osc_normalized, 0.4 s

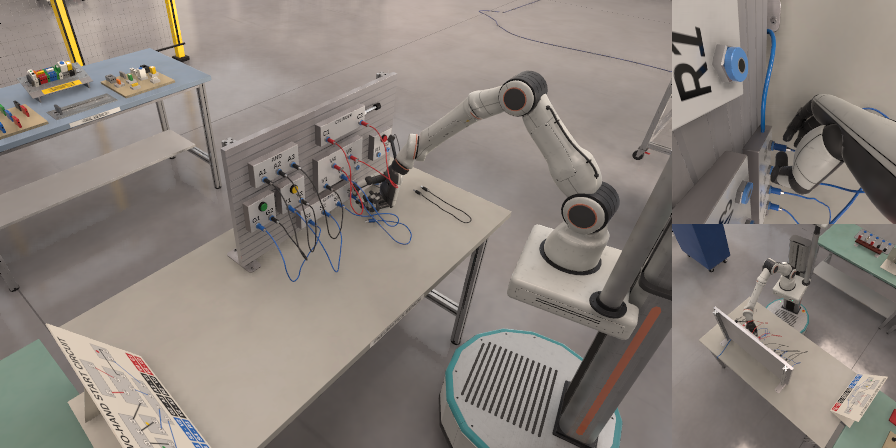R 780 3 76, 69 65 -32, -16 -29 -94, 11, tips 24 44 155, 25 90 157, 9 62 105, -14 58 92, -30 56 82. Base. Camera 130 1257 1093, 39 -68 -63, -86 -51 1

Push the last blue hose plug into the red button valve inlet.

[-0.016, -0.024, 0.009, 0.000, 0.000, 0.000, 0.85, 0.000, 0.000, 0.000, 0.000, 0.000, 0.000, 0.000, 0.000, 0.000, 0.000, 0.000, 0.000, -0.003, 0.000, 0.014, 0.000, 0.000, 0.000]
